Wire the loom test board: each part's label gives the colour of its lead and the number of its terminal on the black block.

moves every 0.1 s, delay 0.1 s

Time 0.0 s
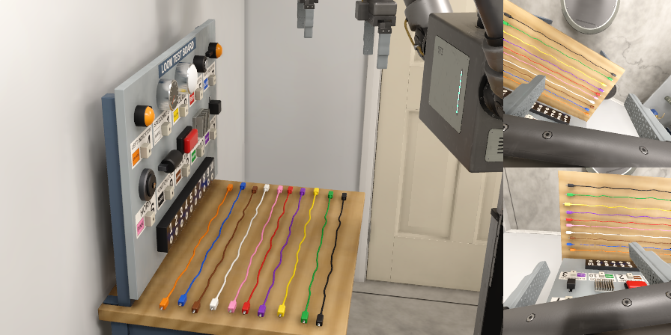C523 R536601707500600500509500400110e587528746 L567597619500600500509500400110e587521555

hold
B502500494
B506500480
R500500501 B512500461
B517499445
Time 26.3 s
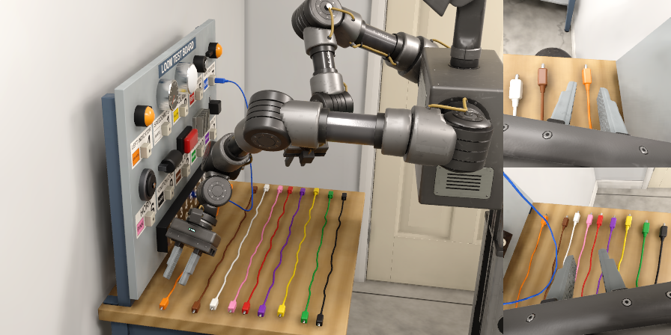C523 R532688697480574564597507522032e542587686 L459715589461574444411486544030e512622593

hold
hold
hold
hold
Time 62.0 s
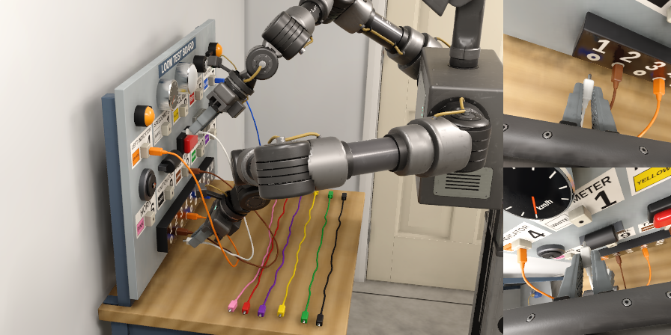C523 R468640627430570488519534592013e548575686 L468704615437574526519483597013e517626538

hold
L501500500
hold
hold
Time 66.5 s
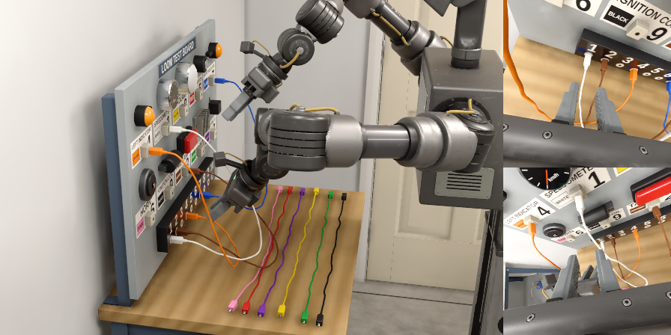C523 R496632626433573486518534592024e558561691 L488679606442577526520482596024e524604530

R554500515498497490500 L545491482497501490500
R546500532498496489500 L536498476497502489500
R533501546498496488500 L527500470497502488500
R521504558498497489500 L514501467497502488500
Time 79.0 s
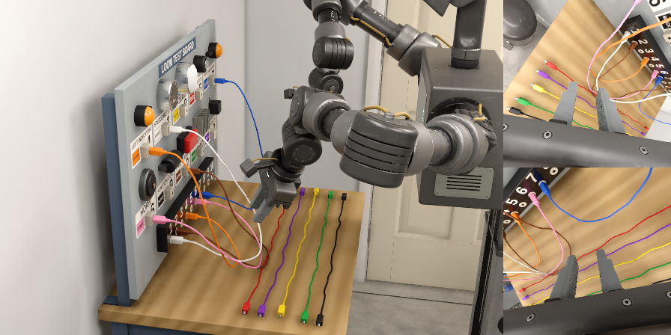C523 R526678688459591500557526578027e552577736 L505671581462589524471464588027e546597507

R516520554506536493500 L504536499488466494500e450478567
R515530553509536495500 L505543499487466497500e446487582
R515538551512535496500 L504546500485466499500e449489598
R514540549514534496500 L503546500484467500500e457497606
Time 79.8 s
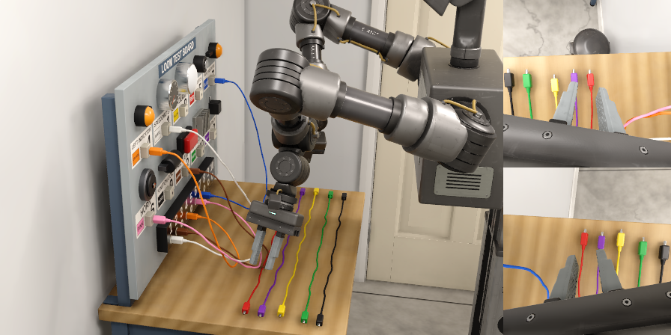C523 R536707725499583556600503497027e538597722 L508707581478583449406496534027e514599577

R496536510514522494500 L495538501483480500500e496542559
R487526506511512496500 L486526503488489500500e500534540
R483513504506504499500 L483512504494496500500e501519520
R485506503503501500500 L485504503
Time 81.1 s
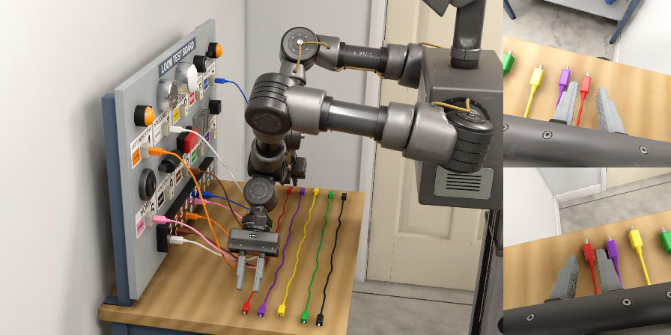C523 R530717728513574566598500481027e533614712 L500716582487574434402500520027e513614596

R501511501 L500511498
R502514506 L499514494
R503515510 L498516490
R503514511 L498515489
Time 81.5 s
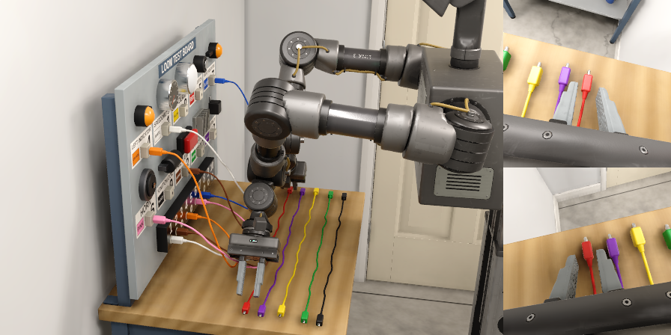C523 R530721729513574566598500481027e532619713 L500721581487574434402500520027e512619595

R502509508 L498510491
R501505504 L499505495
hold
L500501499
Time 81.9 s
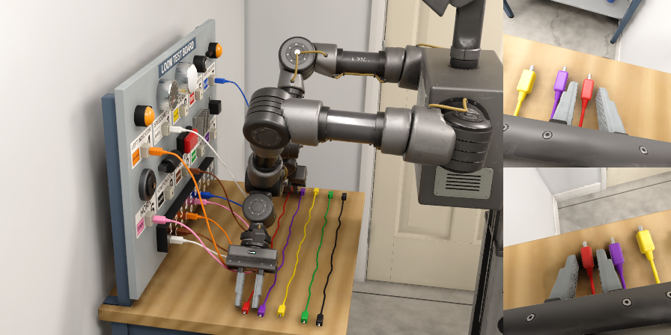C523 R531724732513574566598500481027e532621714 L500725578487574434402500520027e512621594

hold
R500501501500500500473 L500501500500500500473
hold
hold
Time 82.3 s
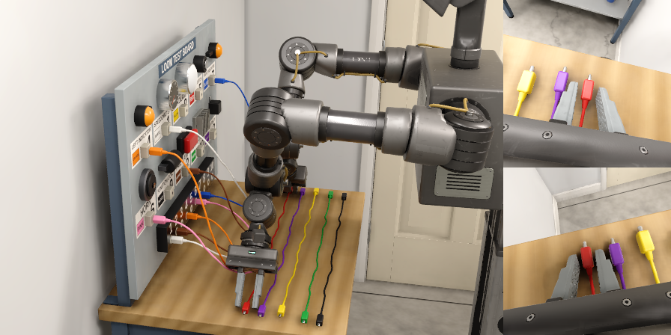C523 R531724732513574566598500481013e532621714 L500725578487574434402500520017e512621594

hold
hold
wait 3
R500496499 L500496501
R499490497 L503490502
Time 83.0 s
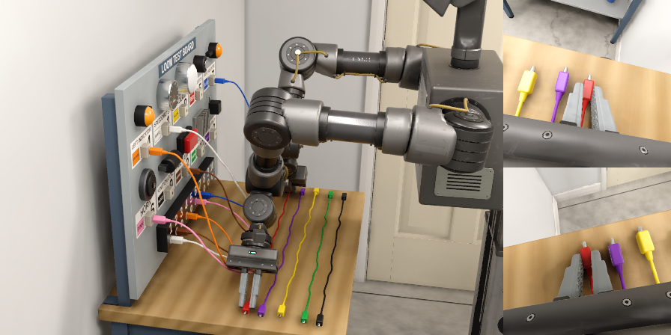C523 R531724732513574566598500481013e532620714 L500724578487574434402500520013e512621594

R499481494499499500500 L511482503
R499475490497497501500 L521478505501500500500
R498471485493489502500 L526480511503503499500
R497468481490480503500 L526485520505507498500
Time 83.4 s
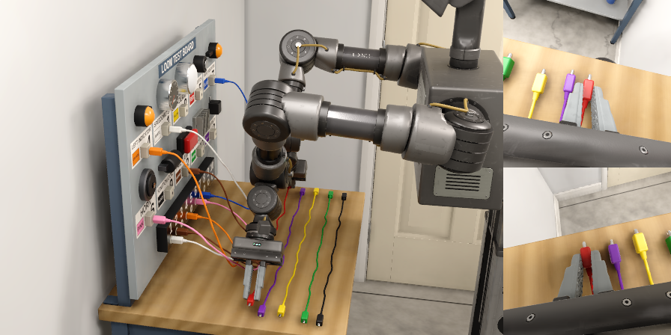C523 R530717729510576564599501484013e534611716 L505718580486575435402500520013e512614593

R495462477488473503500e514448512 L521487534507514497500
R495455474487469502500e520442516 L516484546509521496500
R495448473486468501500e528439524 L513480553510527495500
R495443473487467500500 L513477557510531494500
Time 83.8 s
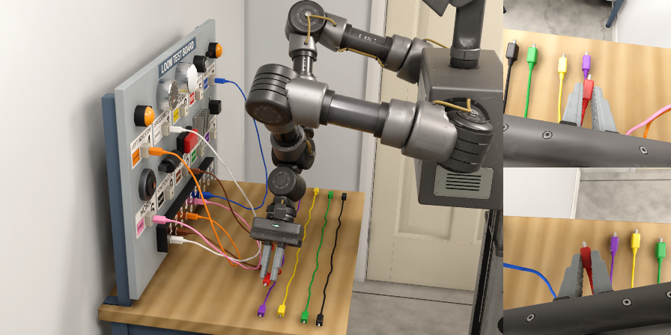C523 R528701720485586549597504522013e541589722 L513712594476582448409501542013e515605599

R495441475488467499500 L512475557510532493500
R494440475489466499500 L512475557509533492500e512469507
R494440475491467499500 L511475556507533493500e513471507
R494439474494466500500 L511475557505534494500e513475508
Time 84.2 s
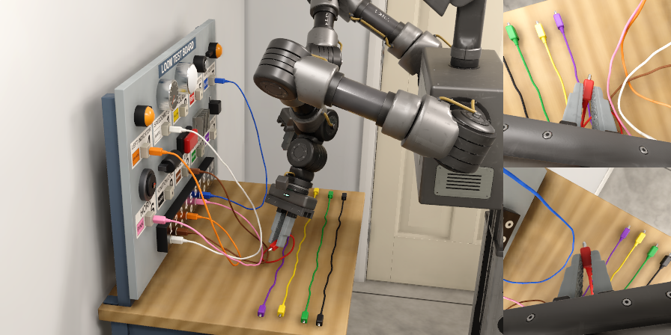C523 R526673708468592520574511567013e559569738 L518700620466591475441500581013e520593603

R494439474496465502500 L510478552503535495500e511481507
R494439474498466504500 L505482544501535498500e508485505
R494445473499469506500 L491489534500535501500e502493497
R493456474501475508500 L473495524500534504500e495501485
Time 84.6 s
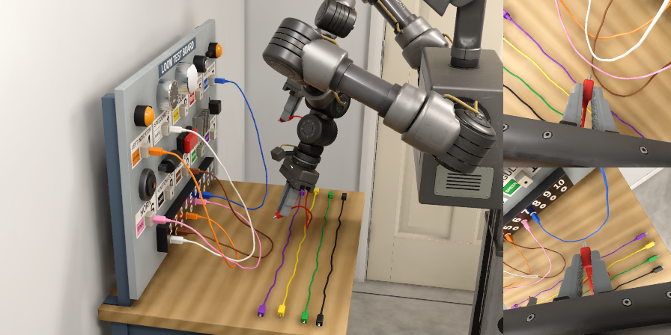C523 R524652699460592502540516590013e575559748 L520693637462592492480500598013e524587605

R488470477502484510500 L452498517501529508500
R479481481502493512500 L438500514502522511500
R464491490502499513500 L430501513502513514500
R451497499502502513500e480506486 L430502514503506515500e490518491
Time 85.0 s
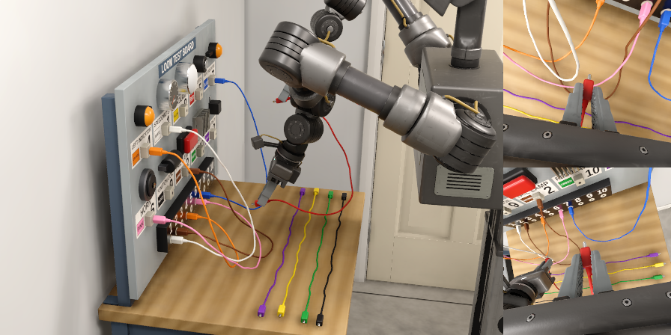C523 R518640690447585495519517597013e576557745 L501692645452587508517500599013e519591596

R443501508502503512500e477512490 L437507517503501514500e493521503
R441501513502502511500e477516494 L447514519503500513500e491531506
R442501514502501508500 L468521518502500509500e491538509
R446500512501501506500 L486524515501499506500e494535512
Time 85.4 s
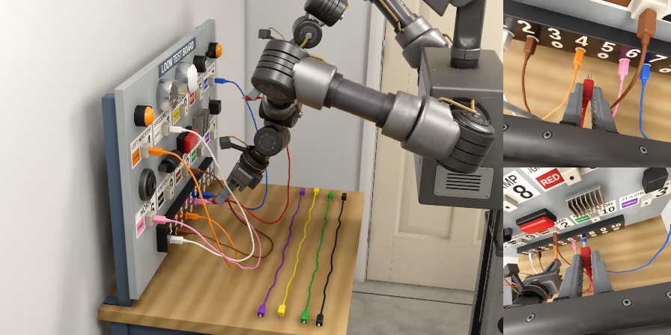C523 R493640693434575499519518597013e567563742 L477697652437576513520500598013e516602597

R460501508 L498522511501499503500e498525513
R477500505 L501516508
R492500503 L502507504
L502502501
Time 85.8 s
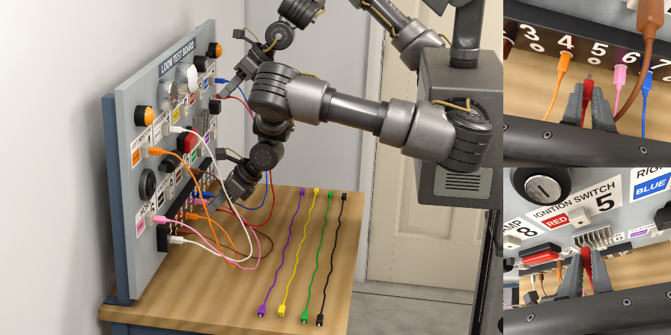C523 R481640696432573500519518597013e563567742 L476704656435575513520500598013e515610602

hold
R500500500
hold
hold
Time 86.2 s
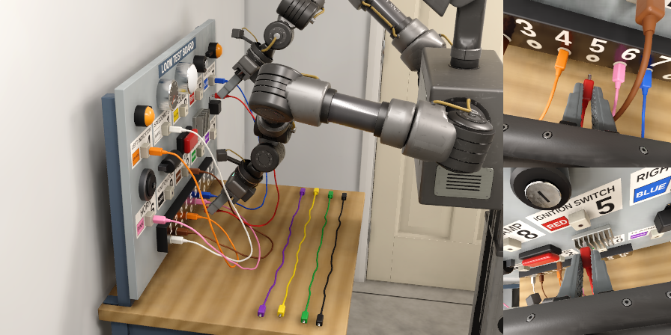C523 R481640696432573500519518597013e563567742 L476704656435575513519500598013e515610602

hold
hold
hold
hold
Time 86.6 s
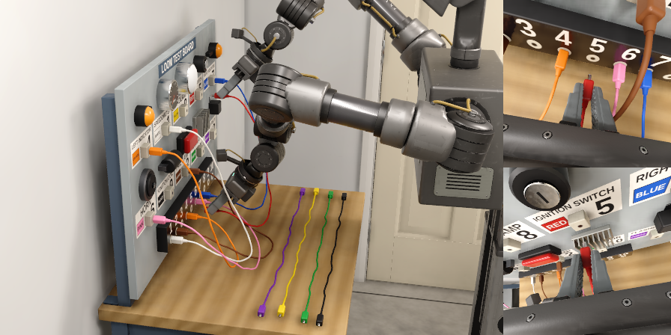C523 R482640696432573500519518597013e563567742 L476704656435575513519500598013e515610602

hold
hold
hold
hold
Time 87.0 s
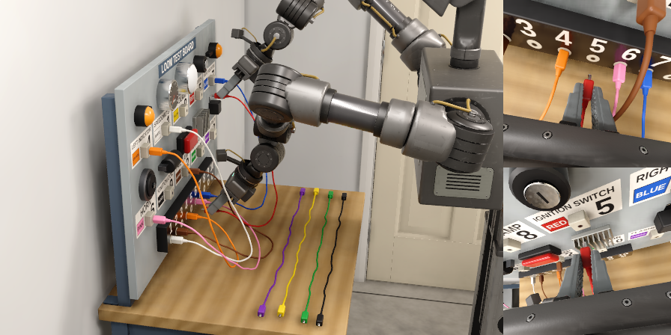C523 R482640696432573500519518596013e563567742 L476704656435575513519500598013e515610602

hold
hold
R498499500 L498500500
R495499500 L495499501
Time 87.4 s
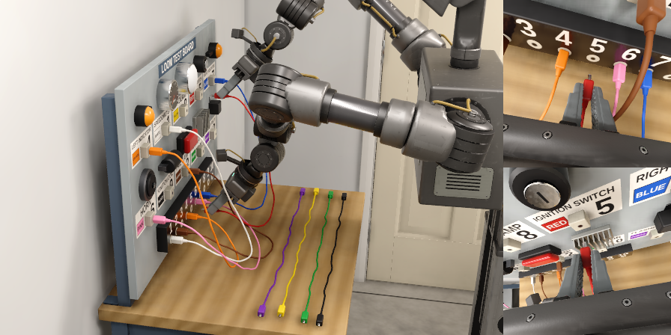C523 R481640696432573500519518596013e563567742 L476704656435575513519500598013e515610602

R490499501 L490499502
R485500502 L485499503
R482499503 L482500504
R481500504 L480500504e497509497
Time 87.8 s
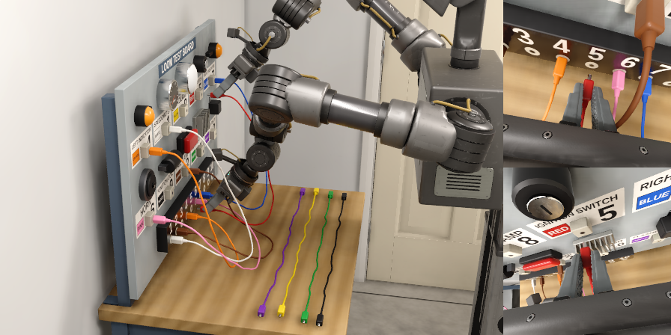C523 R477640696432573500519518596013e561569741 L472704657435575513519500598013e515611601

R481500504 L481500504e496513494
R482500503 L481500504
R482500503 L479500504501500502500
R484500503
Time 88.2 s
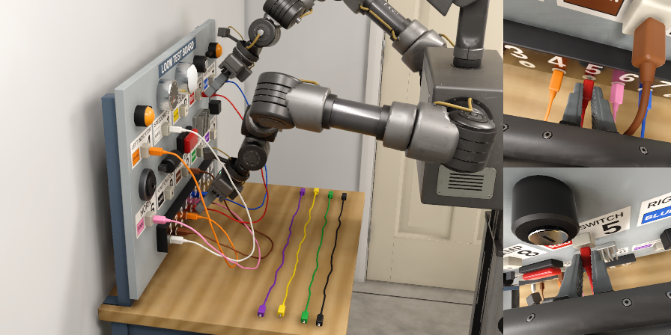C523 R473640697433575500519517597013e558571739 L468704658436576513520500598013e514614600

R488500502 L488500503
R493500501 L493500502
R497500500 L497500500
R501500499 L501500500
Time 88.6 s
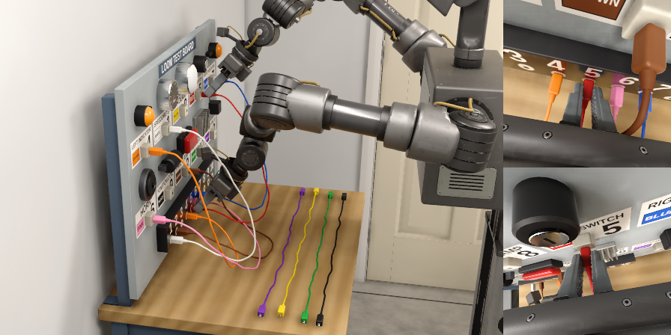C523 R473640697433574500519517597013e559570740 L468704658436576513520500598013e514614599

R502500499 L501500499
L501499500
hold
hold
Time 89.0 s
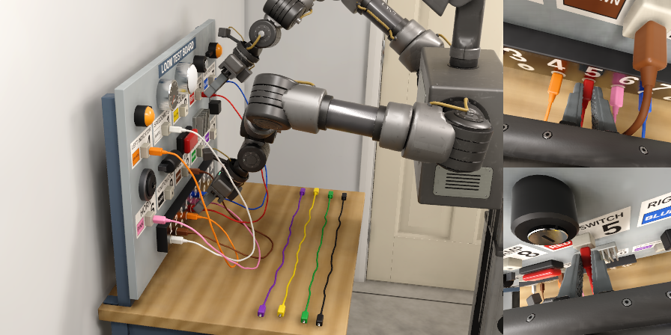C523 R473640697432573500519518596013e559570741 L468704658435575513520500598013e514614599

hold
R501500499501500500511 L501499500500500500511
hold
hold
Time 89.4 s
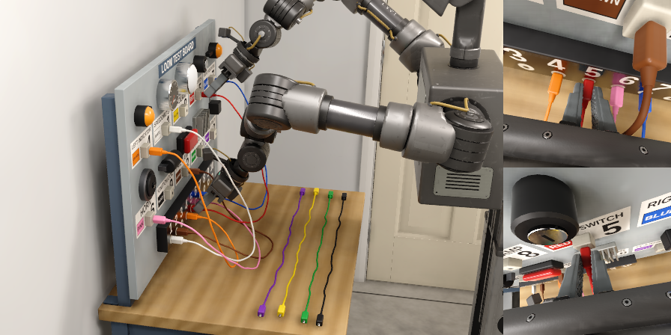C523 R473640697432573501519517597021e559570740 L468704658435575513520500598021e514614599

R501499500
R504497500 L503497499
R511493500 L508491498
R525488497 L519479496
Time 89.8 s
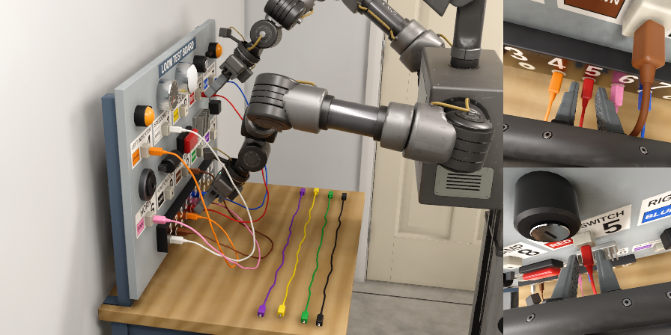C523 R474639697432573501519517597024e561569740 L469703657435575513520500598024e514613599

R544482494e525478506 L531465494
R557481491499500498500e531474505 L541457492
R563484490499499496500e532474505 L546455490
R561492491499499494500e530480506 L551458490e519450512
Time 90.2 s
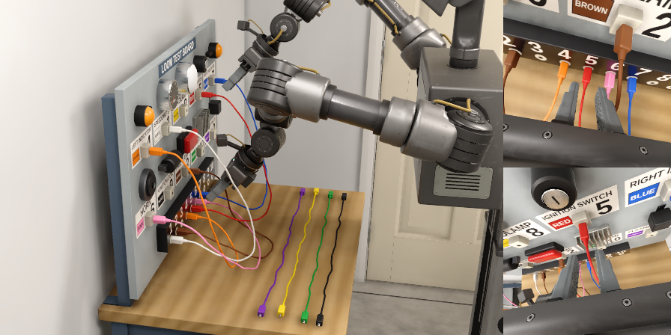C523 R495632694433574500519518597024e571560743 L484687655435574514520499598024e517599598

R556498496498499492500e527485509 L554464489e531441522
R554506506498501488503e526492515 L555474487e537444528
R558514517497503486500e526496521 L551485484499499500500e531461527
R554528527497511484500 L542495477499494500503e531472530
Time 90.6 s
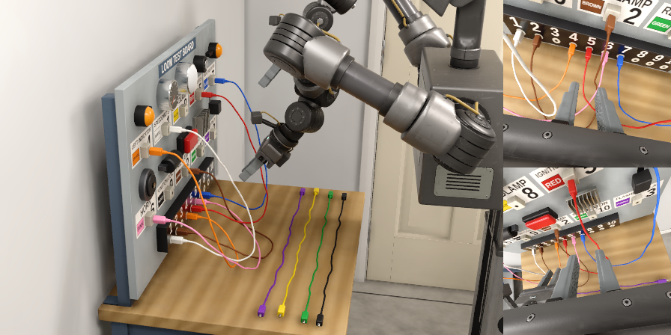C523 R517634696444583498522517596027e582555749 L505676650434574513520500598024e529579607

R542542534497521484500 L533499464499485500500e533475533
R527553536497528485500 L520502453500476499500e528482526
R517559536498531488500 L508503445500470499500
R513561535500532491500 L498507441500466499500
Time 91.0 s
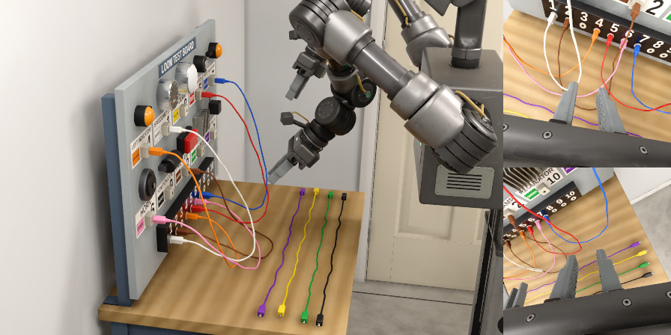C523 R530650708460591508551515585027e578560752 L514676636433574499498499600027e538572616

R512561532501532495500 L494513440499464500500
R511561526504533497500e453528478 L493523440499463500500
R510562518506533499500e445532462 L493533440499463499500
R507561509510533500500 L493540440500464499500
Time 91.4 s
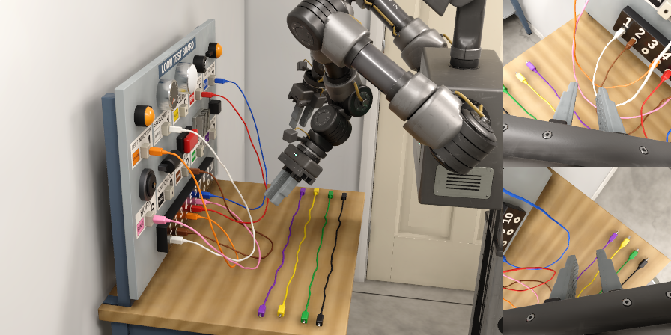C523 R535675721474593526584508553027e560572744 L513682613441574467451500587027e532579614

R505560501512533500500 L492543440500464500500
R504558498514533499500 L494543446500465500500e472539478
R505555498514532499500 L496543456499465500500e475540478
R506550499514529498500 L499541470500468500500e478544479
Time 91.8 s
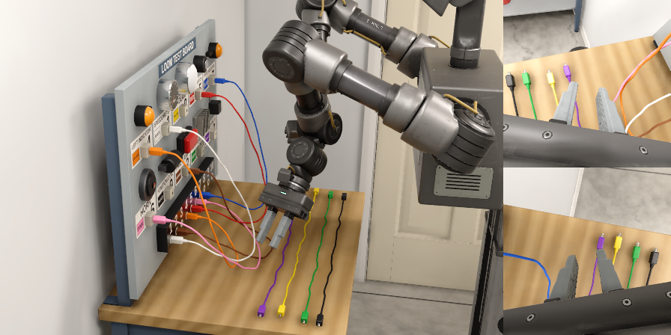C523 R537702721495585552600502506027e539594721 L510701588468575441412500548027e520596605

R504541500514524497500 L500540483500472500500e481544481
R502530500512517497500 L501533491500480500500
R500516499508508498500 L501521497
R501507500505503499500 L501509500500497500500
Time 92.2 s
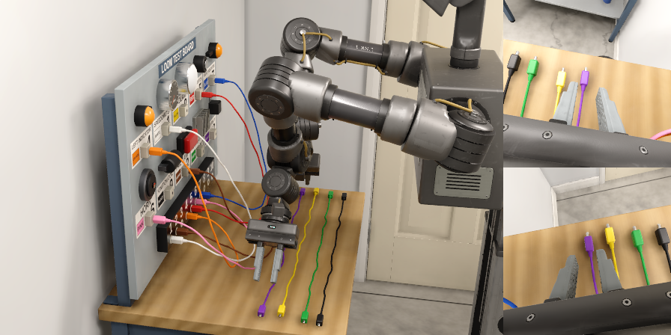C523 R538715721512576564598500481027e533612709 L510714583486574435402500521027e515610600

hold
hold
hold
hold
